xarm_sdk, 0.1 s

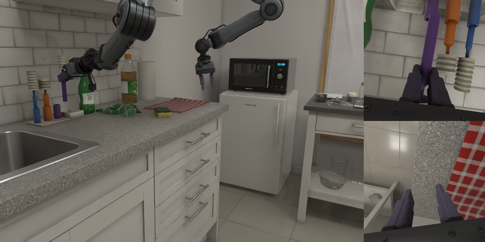R 90 -340 1028, -10 -16 -98, 95 28 -15, 40. L 520 198 1097, 92 -7 -38, 9 100 4, 17. Base. Camera -479 1092 1220, 43 -87 -24, -89 -45 1
right.set_servo_cartesian([89.8, -340.3, 1028.1, -171.6, 7.0, 107.7])
right.set_gripper_position(359)
left.set_servo_cartesian([519.5, 197.6, 1097.3, 174.3, 67.6, 169.4])
left.set_gripper_position(149)
base.move(0.0, 0.0, 0.0)

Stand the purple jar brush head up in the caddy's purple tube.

right.set_servo_cartesian([89.9, -340.1, 1028.1, -171.6, 7.0, 107.7])
left.set_servo_cartesian([554.6, 196.1, 1098.9, 179.5, 69.7, 176.3])
left.set_gripper_position(0)
base.move(-0.1, 0.1, 0.0)
